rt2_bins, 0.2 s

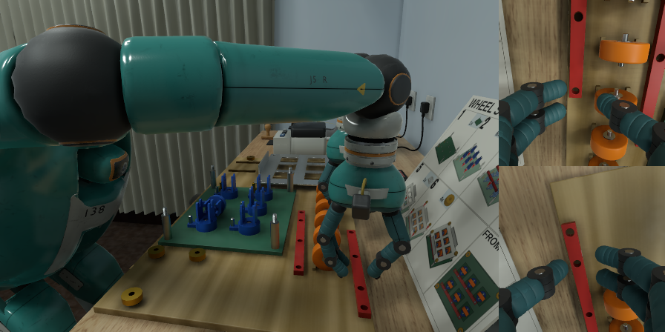R 645 -166 823, -2 1 -100, -99 13 2, 23, tips 0 -21 145, 12 20 147, -12 20 147. L 644 8 831, 0 1 -100, -100 -1 0, 26, tips 0 22 146, 12 -21 146, -12 -22 147. Base. Camera 594 -569 1083, -22 93 -29, 97 22 -4

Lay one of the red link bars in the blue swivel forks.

0 133 125 127 129 128 145 208 128 128 128 128 128 128 128 128 128 131 124 127 128 128 128 203 128 128 128 128 128 128 128 128 128 128 128 128
